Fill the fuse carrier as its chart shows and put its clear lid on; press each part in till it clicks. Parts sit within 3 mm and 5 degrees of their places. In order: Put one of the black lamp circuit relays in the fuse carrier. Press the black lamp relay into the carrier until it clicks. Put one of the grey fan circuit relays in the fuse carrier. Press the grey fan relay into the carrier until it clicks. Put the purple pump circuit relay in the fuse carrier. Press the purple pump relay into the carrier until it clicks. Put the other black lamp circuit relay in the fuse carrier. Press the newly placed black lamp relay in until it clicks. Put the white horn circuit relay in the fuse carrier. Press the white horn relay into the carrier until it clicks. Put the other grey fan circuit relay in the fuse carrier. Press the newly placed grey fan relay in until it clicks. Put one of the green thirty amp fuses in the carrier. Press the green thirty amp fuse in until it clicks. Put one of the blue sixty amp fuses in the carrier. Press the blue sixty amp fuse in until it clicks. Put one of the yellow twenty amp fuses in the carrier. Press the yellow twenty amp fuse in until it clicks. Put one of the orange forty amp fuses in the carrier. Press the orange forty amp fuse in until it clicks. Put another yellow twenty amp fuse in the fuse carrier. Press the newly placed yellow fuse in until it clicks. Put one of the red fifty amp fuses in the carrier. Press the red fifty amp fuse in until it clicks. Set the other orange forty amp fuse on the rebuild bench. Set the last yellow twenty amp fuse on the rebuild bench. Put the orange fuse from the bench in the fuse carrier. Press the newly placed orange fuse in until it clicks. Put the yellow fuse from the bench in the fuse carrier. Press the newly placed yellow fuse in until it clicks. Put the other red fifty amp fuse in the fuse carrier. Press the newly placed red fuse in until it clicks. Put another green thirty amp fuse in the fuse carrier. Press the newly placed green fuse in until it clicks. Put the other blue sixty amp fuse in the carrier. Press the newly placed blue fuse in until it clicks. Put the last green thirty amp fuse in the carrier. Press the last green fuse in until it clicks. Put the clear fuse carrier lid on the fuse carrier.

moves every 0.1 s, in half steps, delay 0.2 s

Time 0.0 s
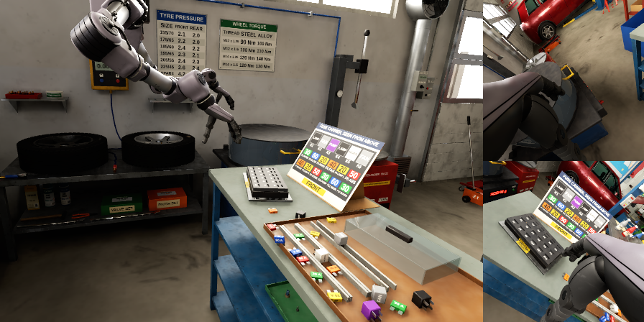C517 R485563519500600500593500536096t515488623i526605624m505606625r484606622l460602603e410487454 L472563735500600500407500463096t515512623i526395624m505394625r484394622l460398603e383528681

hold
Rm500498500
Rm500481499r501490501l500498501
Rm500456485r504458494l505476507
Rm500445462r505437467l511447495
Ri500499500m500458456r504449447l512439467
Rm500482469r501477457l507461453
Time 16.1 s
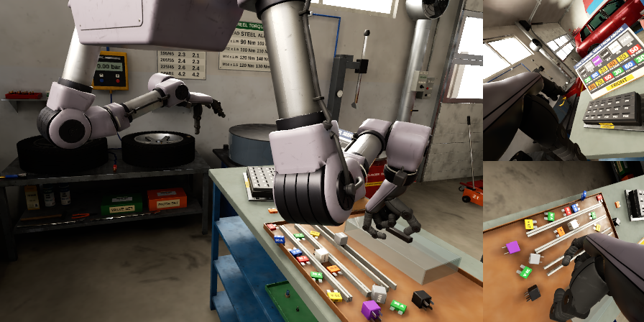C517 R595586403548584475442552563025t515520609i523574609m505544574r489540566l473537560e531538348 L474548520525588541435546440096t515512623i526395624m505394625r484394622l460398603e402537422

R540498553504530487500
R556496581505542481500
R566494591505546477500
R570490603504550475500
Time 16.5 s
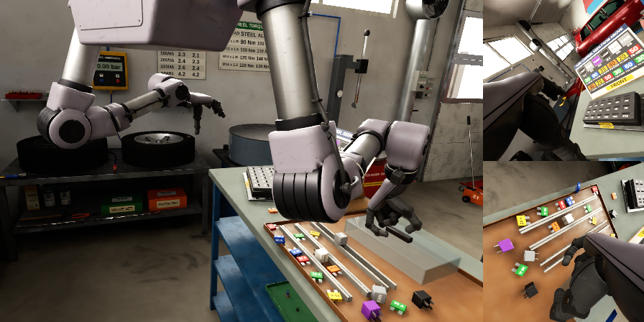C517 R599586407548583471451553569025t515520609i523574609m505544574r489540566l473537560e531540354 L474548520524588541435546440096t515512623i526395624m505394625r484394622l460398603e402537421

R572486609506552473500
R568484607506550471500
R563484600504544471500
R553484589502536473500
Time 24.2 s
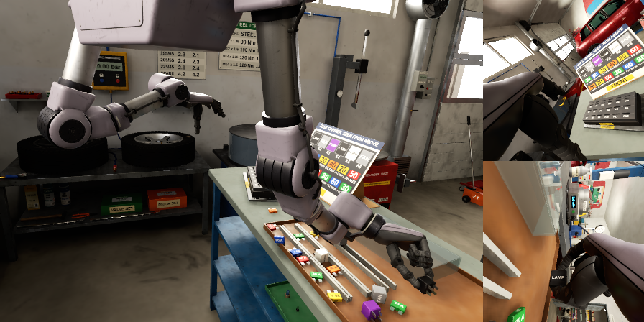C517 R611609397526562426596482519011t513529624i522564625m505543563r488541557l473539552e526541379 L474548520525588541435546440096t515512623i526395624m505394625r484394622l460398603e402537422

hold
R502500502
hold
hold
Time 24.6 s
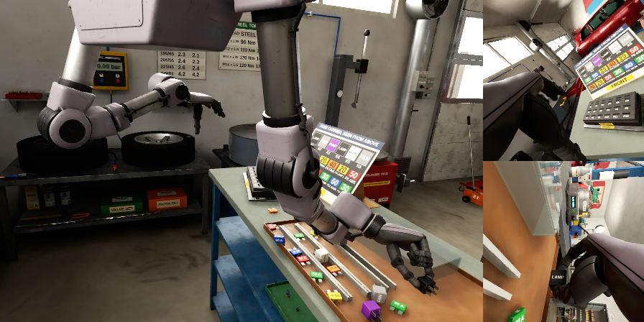C517 R611609397526562426596482519011t514529624i522565625m505544563r488542556l472540551e526541379 L474548520525588541435546440096t515512623i526395624m505394625r484394622l460398603e402537422

hold
R505494491514504496500
R510488484529510492500
R516484473539516490500
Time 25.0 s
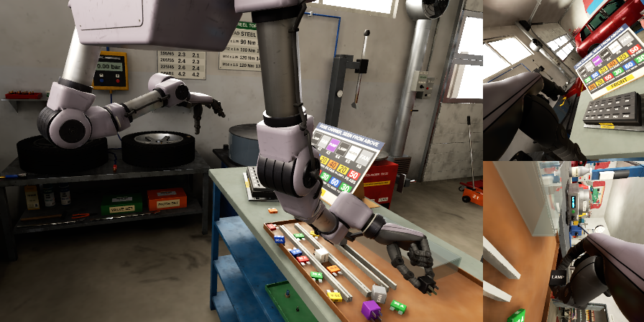C517 R612609397526562426596482519011t514529624i522565625m505544563r488542556l472540551e526541379 L474548520525588541435546440096t515512623i526395624m505394625r484394622l460398603e402537422

R520480471547518489500
R521478467553518486500
R519476463557518486500
R519474461561520487500
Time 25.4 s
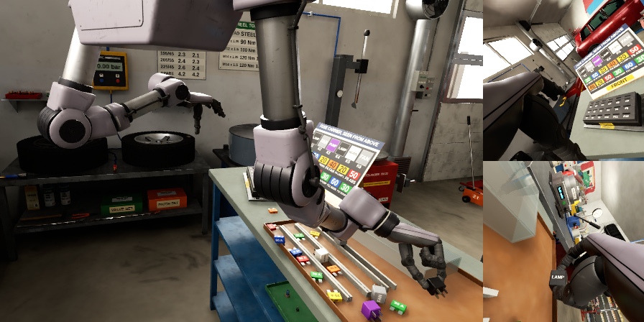C517 R615606393524580445596472501011t514529624i522565625m505544563r488542556l472540551e524542371 L474548520525588541435546440096t515512623i526395624m505394625r484394622l460398603e402537422

R521472461561520489500
R519474463555518492500
R515474463552516494500
R512478470546514495500
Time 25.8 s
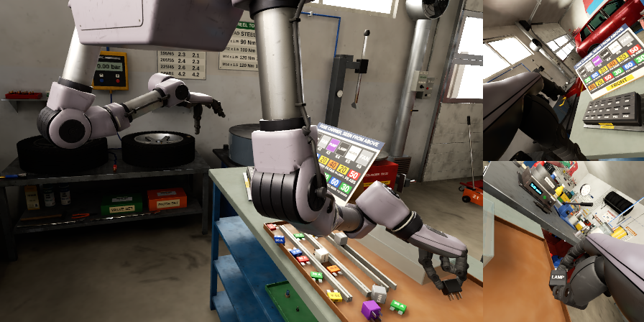C517 R619602386526594479592469475011t514529624i522565625m505544563r488542556l472540551e523541355 L474548520525588541435546440096t515512623i526395624m505394625r484394622l460398603e402537422

R510480474538512497500t507526490m500501500r500501500
R506488485522506499500
R503494495508502501500
hold
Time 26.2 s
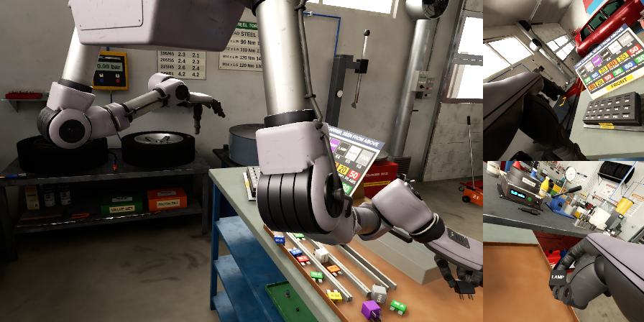C517 R621597381528596505588476458011t515529624i522565625m505545563r488543556l472540551e525538340 L474548520525588541435546440096t515512623i526395624m505394625r484394622l460398603e402537422

R500500502
hold
B503503502
B507509506
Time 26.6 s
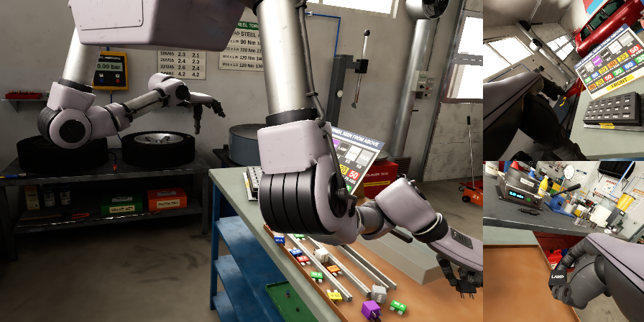C517 R622597381528596506588477458012t515529624i522565625m505545563r488543556l472540551e525537338 L474548520525588541435546440096t515512623i526395624m505394625r484394622l460398603e402537422

B512516511
B517523516
B522529521
B527535525
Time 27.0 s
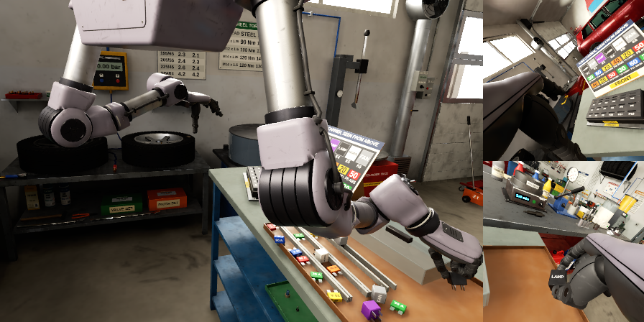C517 R621597390528596507589477459012t515529624i522565625m505545563r488543556l472540551e525537343 L471548525524588542437546438096t515512623i526395624m505394625r484394622l460398603e401537424

B530540528
B533545532
B536549535
B539552537
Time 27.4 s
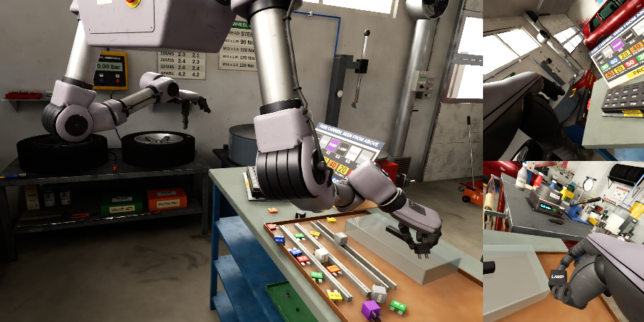C517 R617597419527596509591477466012t515529624i522565625m505545563r488543556l472540551e525537364 L457548543521588543441546434096t515512623i526395624m505394625r484394622l460398603e395537437

B541555539
B544560542
B544561543
B545562543
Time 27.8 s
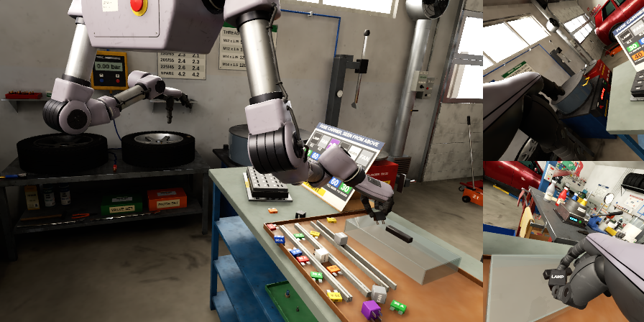C517 R606597462526596511594477476012t516529624i522565625m505545563r488543556l472540551e521537396 L434548568516588545449547428096t515512623i526395624m505394625r484394622l460398603e385537455

B545562544
B545560543
B544559543
B542557540
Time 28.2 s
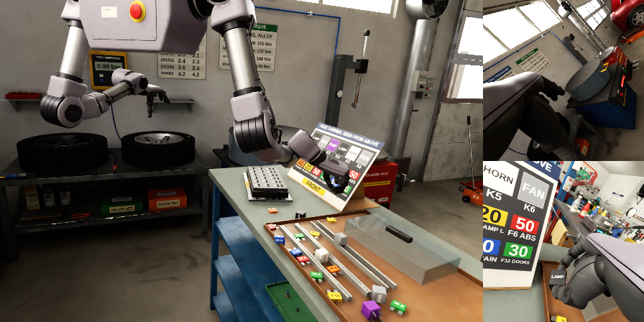C517 R589597509524596514597477488012t516529624i522565625m505545563r488543556l472540551e513537433 L405548593510588547458547422096t515512623i526395624m505394625r484394622l460398603e370537475

B540555538
B537551536
B533545532
B530540529
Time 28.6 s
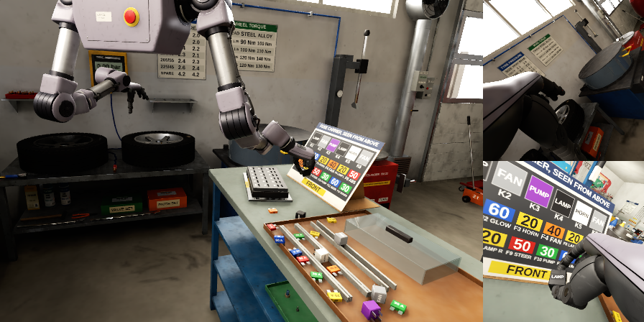C517 R568597551522596517597477499012t516529624i522565625m505545563r488543556l472540551e501537467 L376548614505588548467547418096t515512623i526395624m505394625r484394622l460398603e354537492

B526535525
B522529521
B517522516
B513516512
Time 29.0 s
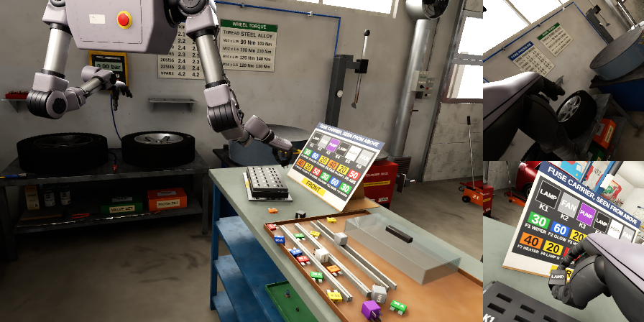C517 R550597579521596519597477507012t516529624i522565625m505545563r488543556l472540551e489537491 L354548626501588548474547415096t515512623i526395624m505394625r484394622l460398603e341537503

B508509507
hold
hold
hold
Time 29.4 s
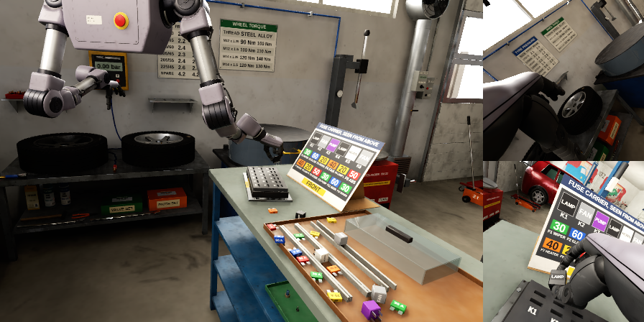C517 R543597589520596520597477510012t516529624i522565625m505545563r488543556l472540551e484537501 L346548630499588548476546415096t515512623i526395624m505394625r484394622l460398603e336537508

hold
hold
hold
R498500500515504508500
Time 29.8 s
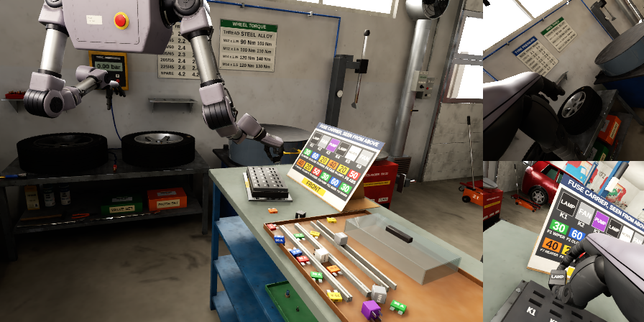C517 R544597588520596520597477510012t516529624i522565625m505545563r488543556l472540551e484537501 L346548629499588548476546415096t515512623i526395624m505394625r484394622l460398603e336537508

R494500503533510517500
R492498503546514528500
R490498503551516533500
R493496505550516535500
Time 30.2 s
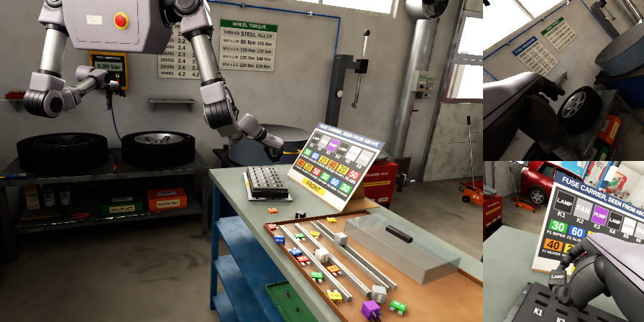C517 R543597589514593533599484503012t516529624i522565625m505545563r488543556l472540551e485536499 L346548629500588548476546415096t515512623i526395624m505394625r484394622l460398603e336537508

R492500503541514530500
R494512503525508521500
R496526501511504508500
R500530500
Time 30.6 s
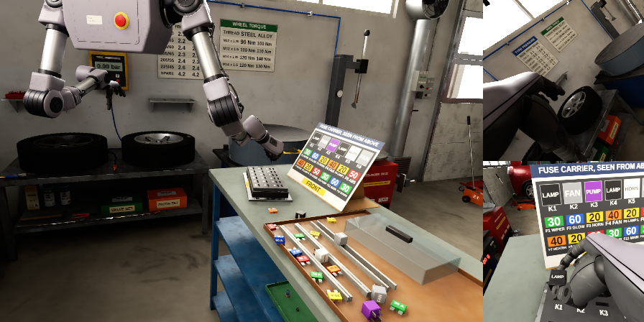C517 R541596591500580560599508490012t516529624i522565625m505545563r488543556l472540551e489533492 L346548629500588548476546415096t515512623i526395624m505394625r484394622l460398603e336537508

R500526500t504526491i498473489
R500516500
hold
hold
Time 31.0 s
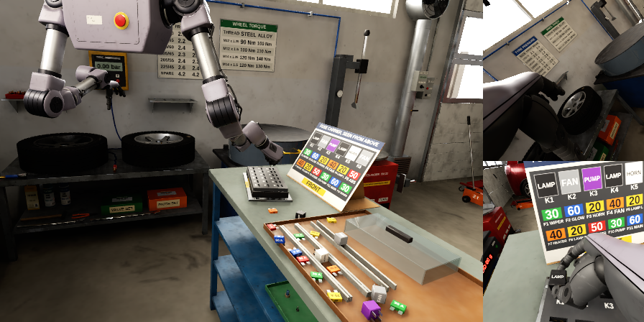C517 R540602591499579562599510490012t515529624i522565625m505545563r488543556l472540551e488534493 L346548629499588548476546415096t515512623i526395624m505394625r484394622l460398603e336537508

hold
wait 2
R502498498t506527490
hold
R502500498
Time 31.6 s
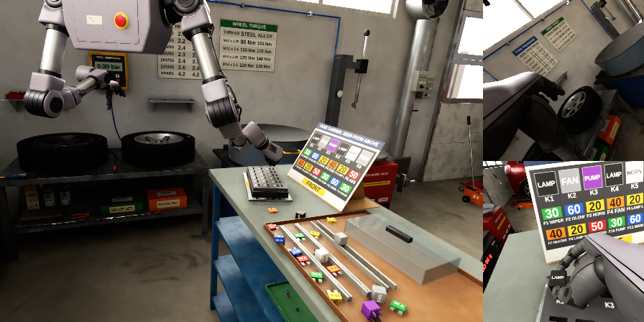C517 R540602591499579562599510490012t514528624i522564625m505545563r488543556l472540551e487534494 L346548629499588548476546415096t515512623i526395624m505394625r484394622l460398603e336537508

hold
hold
R500506500t507530488i498472487
R498512502t507531487i498470485
R498514502t507532487i498469485
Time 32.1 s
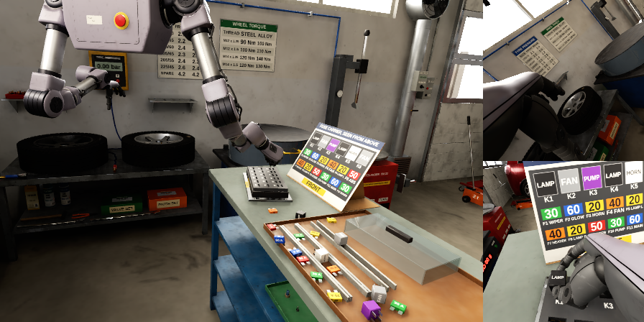C517 R541602591499579562599510490012t514528624i522564625m505545563r488543556l472540551e488534494 L346548629499588548476546415096t515512623i526395624m505394625r484394622l460398603e336537508

R498512500t506532487
R500512498
R500514498
R498514498
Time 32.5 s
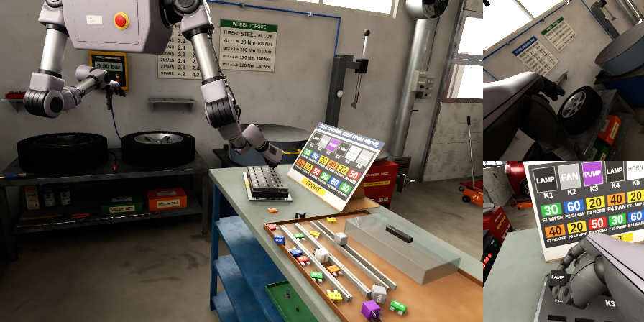C517 R540605591499579562599510490012t515528624i522564625m505545563r488543556l472540551e487534495 L346548629499588548476546415096t515512623i526395624m505394625r484394622l460398603e336537508

R496516499
R498512498498500500500
R500506500
R500504500
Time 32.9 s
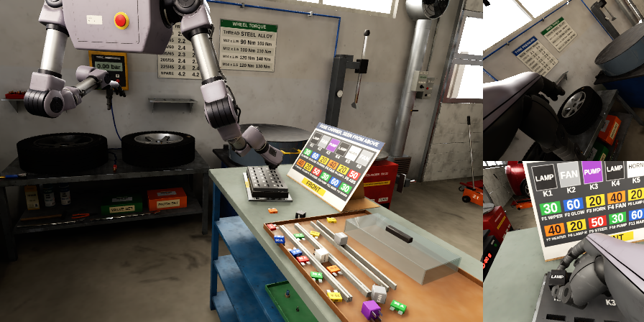C517 R540606591499578562599509490012t515528624i522564625m505545563r488543556l472540551e486535495 L346548629500588548476546415096t515512623i526395624m505394625r484394622l460398603e336537508

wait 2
Rt503517495i499484494
Rt501500500i500499500
Rt500499500i500501500
hold
Rt500500499i500501500
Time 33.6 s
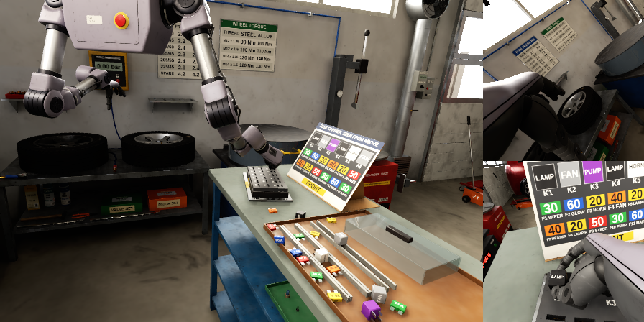C517 R541606591499579562599509490013t515527624i522565625m505545563r488543556l472540551e486535496 L346548629500588548476546415096t515512623i526395624m505394625r484394622l460398603e336537508

hold
Rt500495500i500504500m500500501
Rt500494501i501506500m500499505r500498504l500499504
Rt500496501m500500506r500499505l501498505
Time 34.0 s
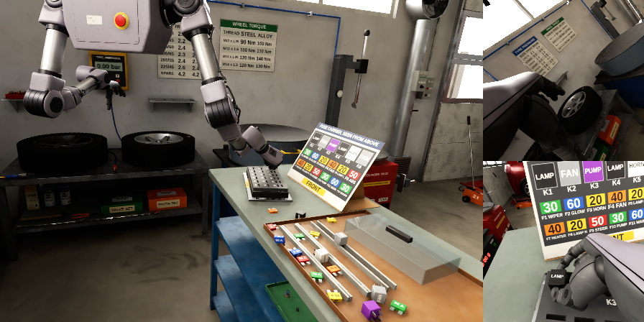C517 R540607591499579561599509490016t515526624i522567625m505545563r488543556l472540551e486535496 L346548629499588548476546415096t515512623i526395624m505394625r484394622l460398603e336537508

Ri500501500m500500506r500499505l501498506
R500490500t500501500m500500505r500499505l500499504
R500476500m500499505r500499505l500500503
R500468500m500499504r500499504
